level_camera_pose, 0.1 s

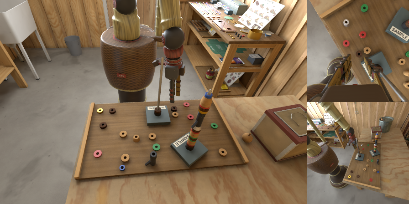R 121 520 593, 13 99 -4, -35 0 -94, 46. Camera 622, 3 69 72, 100 -4 0
R530630398513599496465500406046

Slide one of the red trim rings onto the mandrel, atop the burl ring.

R541633393508600497465500406046
